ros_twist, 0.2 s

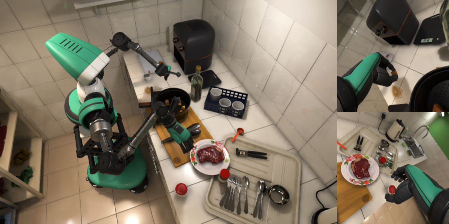R 391 -532 262, -1 0 -100, 55 -84 0, 54, tips 15 12 124, 21 81 126, 4 81 126, -12 82 122, -27 84 109. L 521 26 172, -4 21 -98, -60 -79 -15, 2, tips 16 -36 124, 16 -60 126, 7 -45 63, -10 -43 56, -22 -42 51. Base. Camera 171 -998 1123, 20 60 -77, 93 -36 -4

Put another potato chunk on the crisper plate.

right_twist: {linear: {x: 0.000, y: 0.000, z: 0.000}, angular: {x: 0.00, y: 0.00, z: 0.00}}
right_gripper: {position: 0.054}
right_thumb: {thumb_x: 0.000, thumb_y: 0.000, thumb_z: 0.000}
right_index: {index_x: 0.000, index_y: 0.000, index_z: 0.000}
right_middle: {middle_x: 0.000, middle_y: 0.000, middle_z: 0.000}
right_ring: {ring_x: 0.000, ring_y: 0.000, ring_z: 0.000}
right_little: {little_x: 0.000, little_y: 0.000, little_z: 0.000}
left_twist: {linear: {x: -0.020, y: -0.233, z: 0.003}, angular: {x: 0.06, y: 0.02, z: -0.06}}
left_gripper: {position: 0.000}
left_thumb: {thumb_x: 0.000, thumb_y: 0.000, thumb_z: 0.000}
left_index: {index_x: 0.000, index_y: 0.000, index_z: 0.000}
left_middle: {middle_x: 0.000, middle_y: 0.000, middle_z: 0.000}
left_ring: {ring_x: 0.000, ring_y: 0.000, ring_z: 0.000}
left_little: {little_x: 0.000, little_y: 0.000, little_z: 0.000}
cmd_vel: {linear: {x: 0.000, y: 0.000}, angular: {z: 0.00}}
